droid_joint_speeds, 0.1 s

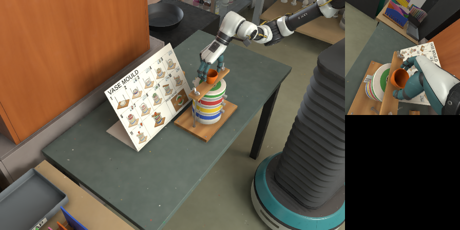R joints 16 40 112 36 -87 14, 486 -390 256, -1 -1 -100, 100 -1 -1, 68, tips 15 5 124, 24 89 126, 6 88 125, -10 40 62, -21 39 57. Torso joints 444. Base. Camera 1290 367 1148, -43 -54 -72, -79 62 0

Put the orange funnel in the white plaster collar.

[0.00, 0.00, 0.00, 0.00, 0.00, 0.00, 0.29, 0.000, 0.000, 0.000, 0.000, 0.000, 0.000, 0.000, 0.000, 0.000, 0.001, 0.000, 0.014, 0.000, 0.000, 0.000, 0.000, 0.000, 0.000, 0.00]
